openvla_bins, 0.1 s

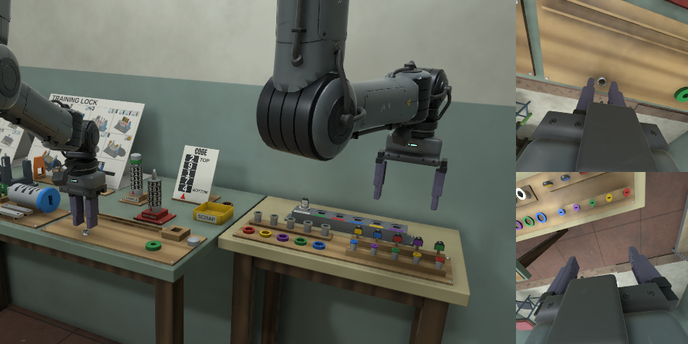R 286 49 798, -5 96 27, 90 16 -40, 94. L -413 117 985, -5 96 28, 95 13 -28, 28. Base. Camera 1244, 5 -96 -27

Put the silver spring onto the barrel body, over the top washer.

128 128 128 128 128 128 255 128 132 129 128 127 128 77 128 128 128
